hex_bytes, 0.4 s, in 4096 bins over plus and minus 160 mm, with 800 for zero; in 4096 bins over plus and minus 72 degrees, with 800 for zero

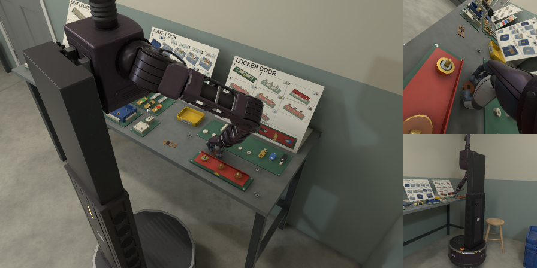R 58 1003 947, 0 100 0, -63 0 78, 13, tips 14 21 91, 15 56 92, 6 37 55, -8 34 49, -18 34 45. Base. Camera 1803, 0 68 73, 100 0 0

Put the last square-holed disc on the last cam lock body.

8017FC6588037FA77AFFF800800800800800800800800800800800800800800800800800800
